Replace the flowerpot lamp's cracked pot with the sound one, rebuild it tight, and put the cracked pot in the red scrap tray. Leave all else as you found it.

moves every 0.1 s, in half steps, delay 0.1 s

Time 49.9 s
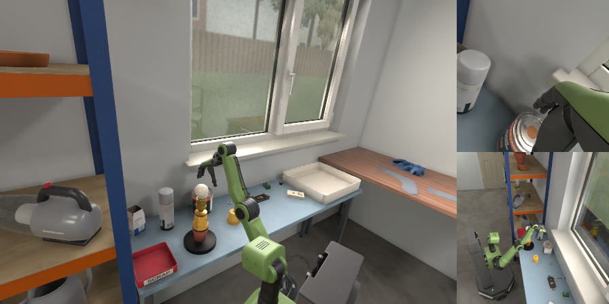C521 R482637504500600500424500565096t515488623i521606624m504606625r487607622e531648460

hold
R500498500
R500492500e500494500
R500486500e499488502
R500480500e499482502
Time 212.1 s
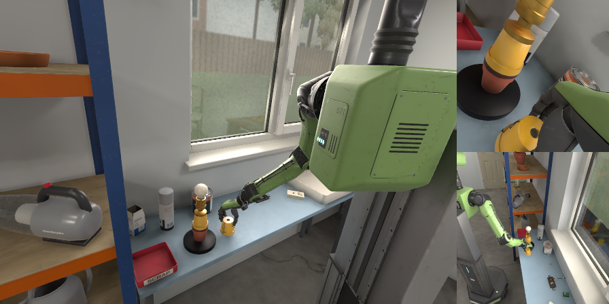C521 R512678477500600500411500546049t515514624i522578625m504578625r488572621e584577456

R501486421500478500500
R493484413500478500500
R482484410500480500500
R467482413502486500500
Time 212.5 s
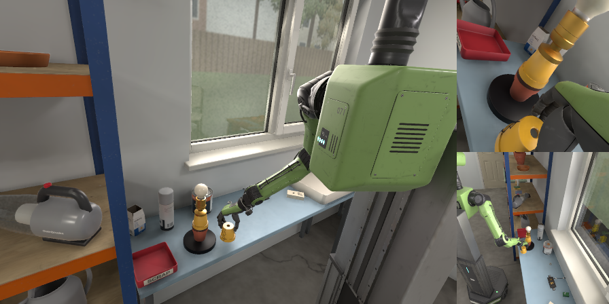C521 R512675462500600500405500532049t515514624i522578625m504578625r488572621e590578453

R451480417500490502500
R437480421
R429482427500498500500
R422482434
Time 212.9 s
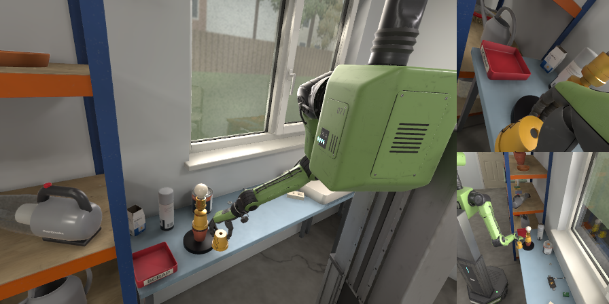C521 R502671445499600501403499524049t515514624i522578625m504578625r488572621e588584445

R416482442498500500500
R410484450
R404486462
R401488475500502500500
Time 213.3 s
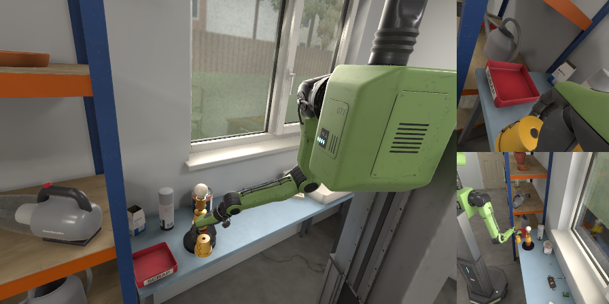C521 R484668432499600501403499524049t515514624i522578625m504578625r488572621e576592434

R397490484
R396492488498504500500t502515498i499490498m501495499
R399492492
R410496493
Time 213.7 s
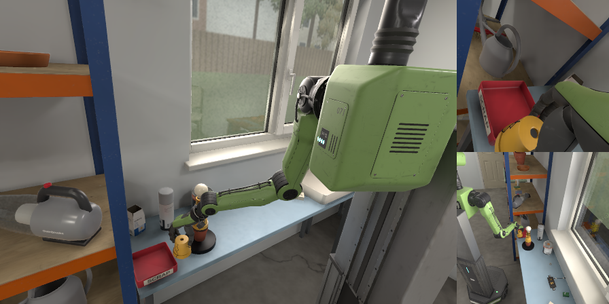C521 R462666428499600500403499526049t515514624i521578625m504578625r488572621e556595427

R425504496
R450526498
R475548498500496500500
R492562500500494502500
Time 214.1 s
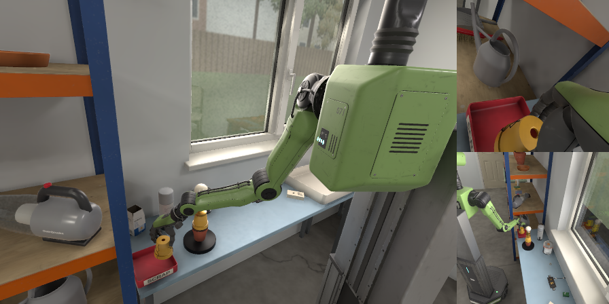C521 R446668427500600500403500526049t516514624i521578625m504578625r488572621e539592422

R499560502500496502500
R502550501
R500538500500498500500
R500528500
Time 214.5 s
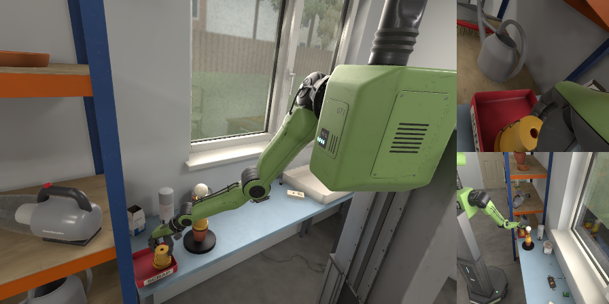C521 R445680427499600500403499523049t516514624i521578625m504578625r488572621e529589418

R500516500
R502508501
hold
hold
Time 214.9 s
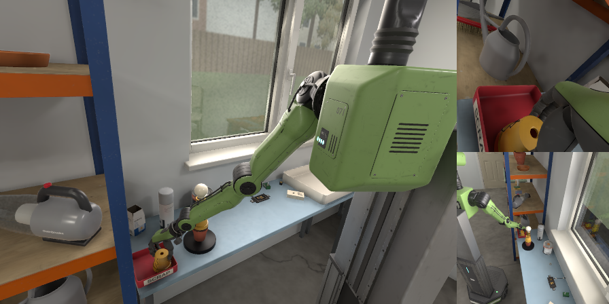C521 R445684427499600500403499522049t516514624i521578625m504578625r488572621e522586417

hold
R500500500
Rt500511499i499492500m500496500
Rt500504500i500497500m500499500
Rt500499500i500501500m500501500r500501500
R500500500t500498500i500502500m500502500r500503500
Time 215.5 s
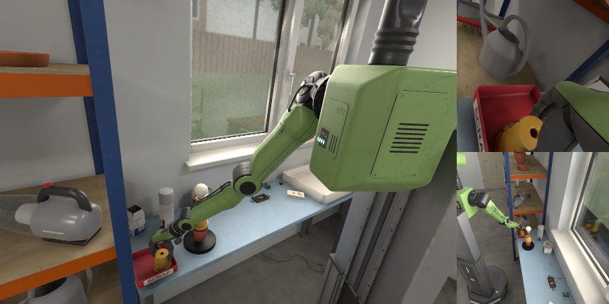C521 R445684427499600500403499522050t516513625i521579626m504578625r488572621e522586417

R500496500t500497500i500503500m500503500r500504500
R500484500t500496500i500504500m500504500r500505500
R500468500500502500500t500495500i500506500m500506500r500512500
R502446501500504500500t500497500m500505500
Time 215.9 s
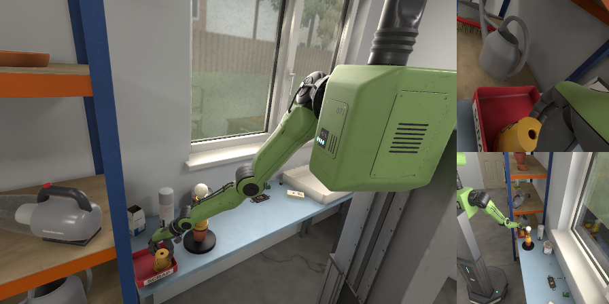C521 R445682427499600500403499523057t516509625i521582625m504582625r488577622e525587417

R507430502500506500500
R522426505500508500500
R535428510500508500500m500501500
R545430514500510500500
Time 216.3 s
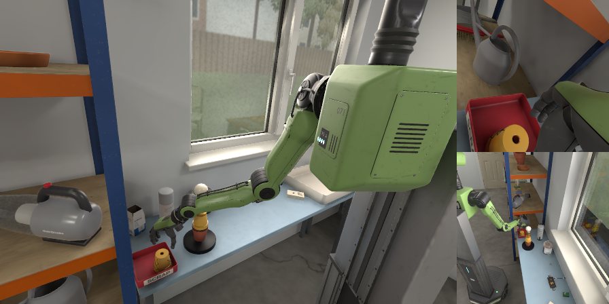C521 R448668428500600500404500527064t516507625i521586626m504586625r488586622e539592422

R542434512500510500500
R533448508
R522466505502504500500
R511484502
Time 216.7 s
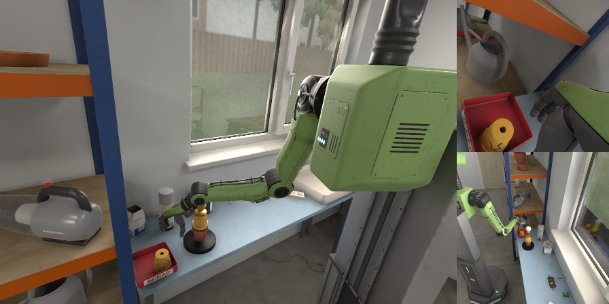C521 R457656431499600500405500532064t515507624i521586626m504586625r488586622e552594429

R502496500
hold
R500502500500500500500
hold
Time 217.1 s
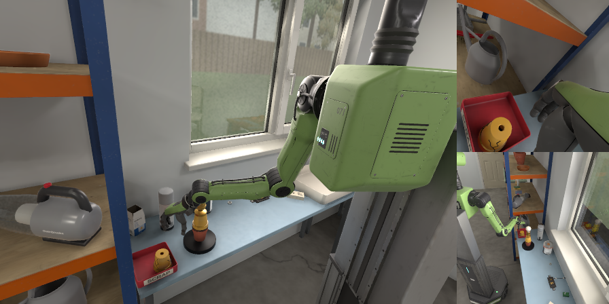C521 R457655431500600500406500533064t516507624i521586626m504586625r488586622e553594430

R500500498
hold
hold
hold
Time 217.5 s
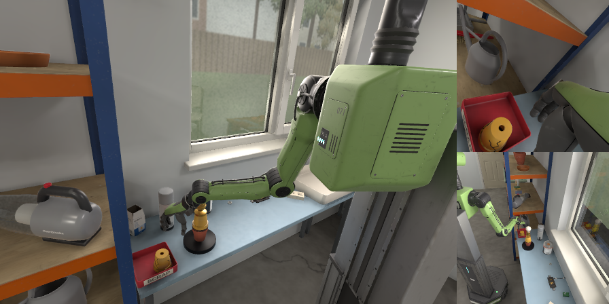C521 R457655431500600500406500533064t516507624i521586626m504586625r488586622e553594430

hold
hold
hold
hold
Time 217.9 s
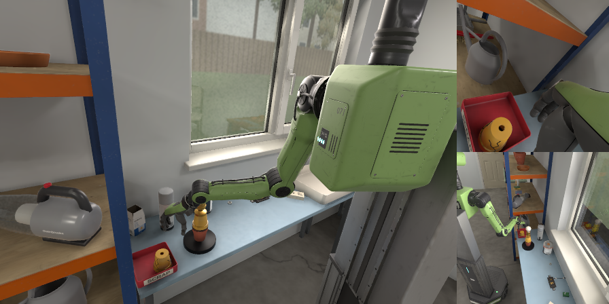C521 R457655431500600500406500533064t516507624i521586626m504586625r488586622e553594430

done
